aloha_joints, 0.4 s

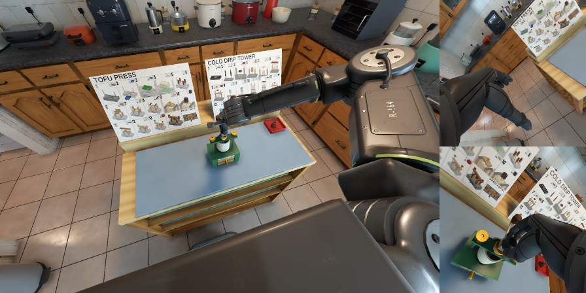R joints 102 44 -121 117 47 -63 95, 515 -160 1002, -1 1 -100, 99 -10 -1, 19, tips 12 23 104, 21 55 105, 5 54 105, -8 36 47, -18 36 43. L joints 67 124 -59 121 106 -56 1, 325 488 1187, 0 0 -100, -100 0 0, 81, tips 13 10 103, 18 -89 104, 3 -89 105, -11 -90 102, -24 -88 86. Torso joints 805. Base. Head -17 54. Camera 121 -21 1466, 56 -17 -81, -29 -96 0
[1.173, 2.169, -1.029, 2.118, 1.854, -0.984, 0.021, 1.00, 0.013, 0.010, 0.103, 0.018, -0.089, 0.104, 0.003, -0.089, 0.105, -0.011, -0.090, 0.102, -0.024, -0.088, 0.086, 1.775, 0.774, -2.110, 2.050, 0.813, -1.105, 1.662, 0.24, 0.012, 0.023, 0.104, 0.021, 0.055, 0.105, 0.005, 0.054, 0.105, -0.008, 0.036, 0.047, -0.018, 0.036, 0.043, 0.805, 0.000, 0.000, 0.000, -0.299, 0.949]

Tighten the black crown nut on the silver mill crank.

[1.172, 2.166, -1.025, 2.115, 1.855, -0.988, 0.022, 1.00, 0.013, 0.010, 0.103, 0.018, -0.089, 0.104, 0.003, -0.089, 0.105, -0.011, -0.090, 0.102, -0.024, -0.088, 0.086, 1.910, 0.416, -2.279, 1.861, 1.240, -1.391, 2.414, 0.05, 0.015, 0.037, 0.100, 0.018, 0.044, 0.102, 0.005, 0.047, 0.102, -0.008, 0.036, 0.047, -0.018, 0.036, 0.042, 0.804, 0.000, 0.000, 0.000, -0.298, 0.949]
